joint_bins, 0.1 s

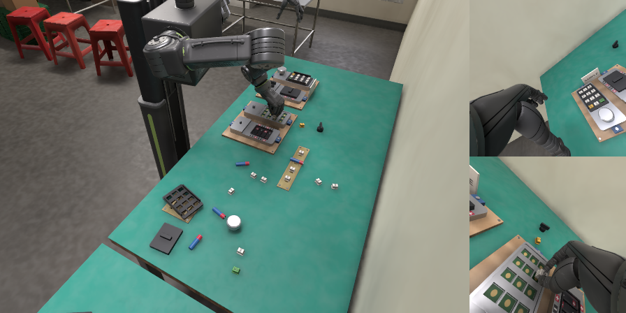R joints 104 -2 -126 121 55 -80 143, 386 28 54, 3 -1 -100, 98 -18 3, 1, tips 13 30 104, 13 50 105, 5 38 53, -9 36 47, -18 35 43. L joints -63 64 91 127 89 -81 10, 328 465 264, 0 0 -100, -100 0 0, 81, tips 13 10 103, 18 -89 104, 3 -90 105, -11 -90 102, -24 -88 86. Torso joints 696. Base. Camera 524 -903 763, -22 66 -72, 95 32 0

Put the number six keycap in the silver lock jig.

127 127 128 127 128 127 130 0 128 128 128 128 128 128 128 128 128 128 128 128 128 128 128 128 128 128 128 128 128 128 255 128 128 128 128 128 128 128 128 128 128 128 128 128 128 128 128 128 128 128
